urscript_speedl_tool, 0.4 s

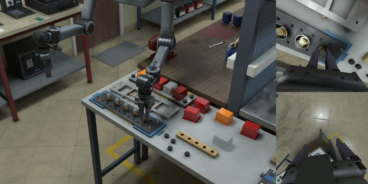R -521 946 1611, 0 100 0, -33 0 95, 94. L 24 1095 1388, 0 100 0, 89 0 -46, 25. Base. Camera 1154, -1 56 83, 100 1 0

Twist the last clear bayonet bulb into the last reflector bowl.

speedl(in_tool([0.000, 0.000, 0.000, 0.00, 0.00, 0.00]), a=5) # right
rq_move(0) # right
speedl(in_tool([0.001, 0.000, 0.001, 0.00, 0.01, 0.00]), a=5) # left
rq_move(158) # left
set_base([0.000, 0.000, 0.000])
